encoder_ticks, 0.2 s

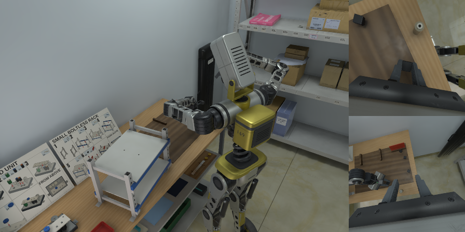R joints 103 70 -82 110 -90 76 21, 491 -282 1182, 51 21 -83, 36 -93 -1, 44. L joints 78 2 -105 64 -79 57 -49, 459 -87 878, -9 -33 -94, -96 28 0, 25. Torso joints 485. Base. Camera -703 878 1943, 70 -46 -55, -56 -82 -3
3214,2839,1118,3295,1025,2909,2282,44,2931,2076,857,2773,1150,2697,1486,25,485,0,0,2048

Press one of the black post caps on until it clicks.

3215,2839,1118,3295,1025,2909,2282,44,2944,2084,870,2792,1150,2714,1497,1,485,0,0,2048
